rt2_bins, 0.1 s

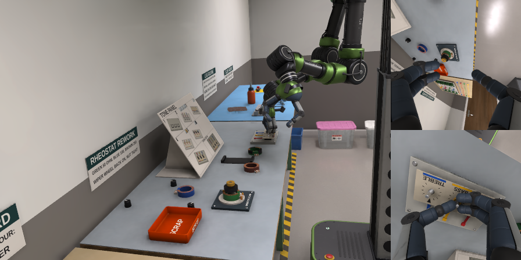R 442 33 30, 0 1 -100, -49 87 0, 0, tips 0 -8 128, 12 9 131, -12 9 131. L 344 557 229, 31 39 -87, -94 24 -23, 56, tips 0 37 134, 12 -36 136, -12 -36 136. Base. Camera 227 1777 572, 32 -91 -28, -95 -30 -9

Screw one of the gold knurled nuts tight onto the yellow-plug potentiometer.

0 128 128 128 126 129 85 255 128 128 128 128 128 128 128 128 128 128 128 128 128 128 128 144 128 128 128 128 128 128 128 128 128 128 128 128
